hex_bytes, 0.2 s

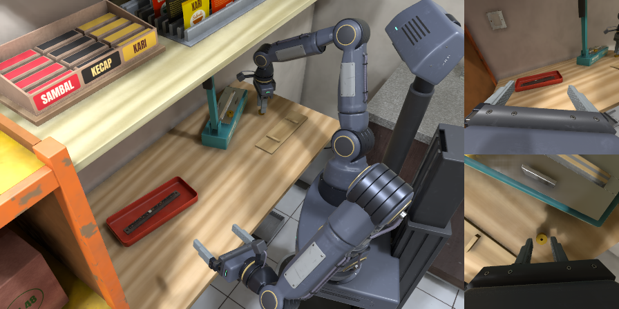R 118 959 1247, 0 100 0, -23 0 97, 36. L -33 845 567, -62 13 78, 78 27 57, 110. Base. Camera 998, 0 70 71, 100 0 0

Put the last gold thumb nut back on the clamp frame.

8018018A4800800800AB8800800800800800800000800800800
